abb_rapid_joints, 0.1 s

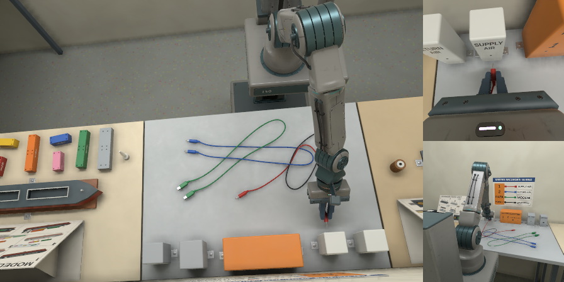R joints 0 33 10 117 60 -10 123, 630 71 55, 58 1 -81, 3 -100 0, 11. Torso joints 528. Base. Camera 770 -170 1155, -34 -9 -94, 3 99 -10
MoveAbsJ [-0.4,32.8,10.3,117.1,59.6,-10.4,123.5], vmax, fine, tool0;
g_MoveTo 11.0;
Set_torso [528.2];
Set_base [0.0,0.0,0.0];

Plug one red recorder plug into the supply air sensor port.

MoveAbsJ [-1.5,33.2,9.0,116.3,60.8,-9.8,122.7], vmax, fine, tool0;
g_MoveTo 0.1;
